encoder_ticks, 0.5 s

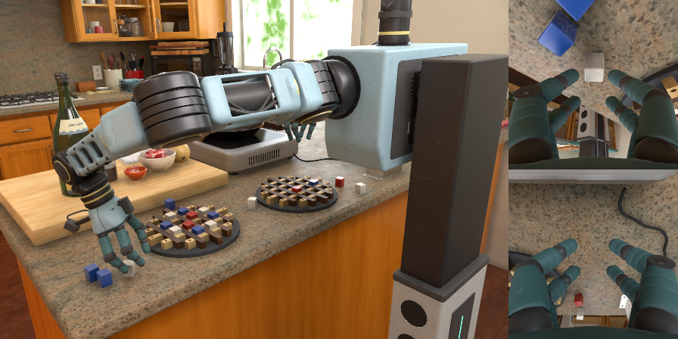R joints 102 43 -111 86 -80 78 -52, 534 -233 120, -1 0 -100, 3 -100 0, 34, tips 19 -25 131, 19 25 131, -19 25 131, -19 -25 131. L joints 62 97 -86 91 -72 82 -50, 290 510 41, -24 -29 -93, 78 -63 0, 32, tips 18 24 131, 19 -24 131, -19 -24 131, -19 24 131. Torso joints 792. Base. Camera -426 784 469, 73 -61 -32, -65 -76 -2
3205,2538,784,3021,1136,2935,1460,34,19,-25,131,19,25,131,-19,25,131,-19,-25,131,2754,3150,1066,3080,1231,2984,1481,32,18,24,131,19,-24,131,-19,-24,131,-19,24,131,792,0,0,2048

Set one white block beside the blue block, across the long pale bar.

3205,2538,784,3021,1136,2935,1460,34,19,-25,131,19,25,131,-19,24,130,-19,-25,131,2749,3145,1062,3081,1229,2973,1481,32,19,24,131,19,-24,131,-19,-23,131,-19,23,130,792,0,0,2048
